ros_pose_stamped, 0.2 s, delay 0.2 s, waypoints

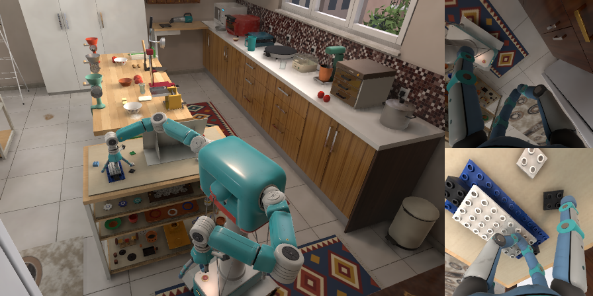R 400 -670 54, 0 0 -100, 23 97 0, 0, tips 0 -4 122, 84 0 118, 0 3 121, -85 0 118. L 418 276 199, 1 0 -100, 20 98 0, 0, tips 0 6 122, 87 0 116, 0 -5 122, -86 0 116. Base. Camera 797 830 1202, -52 -64 -56, -79 61 4
right_pose: {position: {x: 0.3999, y: -0.6695, z: 0.0542}, orientation: {x: 0.115, y: 0.993, z: -0.001, w: 0.002}}
right_gripper: {position: 0.0000}
right_thumb: {thumb_x: 0.0000, thumb_y: -0.0038, thumb_z: 0.1220}
right_index: {index_x: 0.0841, index_y: 0.0000, index_z: 0.1180}
right_middle: {middle_x: 0.0000, middle_y: 0.0030, middle_z: 0.1207}
right_ring: {ring_x: -0.0846, ring_y: 0.0000, ring_z: 0.1178}
left_pose: {position: {x: 0.4182, y: 0.2760, z: 0.1993}, orientation: {x: 0.099, y: 0.995, z: 0.001, w: 0.002}}
left_gripper: {position: 0.0000}
left_thumb: {thumb_x: 0.0000, thumb_y: 0.0057, thumb_z: 0.1225}
left_index: {index_x: 0.0866, index_y: 0.0000, index_z: 0.1157}
left_middle: {middle_x: 0.0000, middle_y: -0.0048, middle_z: 0.1222}
left_ring: {ring_x: -0.0860, ring_y: 0.0000, ring_z: 0.1157}
base: {forward: 0.0000, left: 0.0000, turn_left: 0.000}

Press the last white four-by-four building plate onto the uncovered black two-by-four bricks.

right_pose: {position: {x: 0.4002, y: -0.6705, z: 0.0382}, orientation: {x: 0.112, y: 0.994, z: -0.001, w: -0.002}}
right_thumb: {thumb_x: 0.0000, thumb_y: 0.0090, thumb_z: 0.1143}
right_index: {index_x: 0.0823, index_y: 0.0000, index_z: 0.1189}
right_middle: {middle_x: 0.0000, middle_y: -0.0139, middle_z: 0.1100}
right_ring: {ring_x: -0.0843, ring_y: 0.0000, ring_z: 0.1180}
left_pose: {position: {x: 0.4205, y: 0.2736, z: 0.1993}, orientation: {x: 0.099, y: 0.995, z: 0.006, w: -0.001}}
left_thumb: {thumb_x: 0.0000, thumb_y: 0.0033, thumb_z: 0.1208}
left_index: {index_x: 0.0859, index_y: 0.0000, index_z: 0.1155}
left_middle: {middle_x: 0.0000, middle_y: -0.0024, middle_z: 0.1206}
left_ring: {ring_x: -0.0855, ring_y: 0.0000, ring_z: 0.1161}
base: {forward: 0.0004, left: 0.0000, turn_left: 0.000}
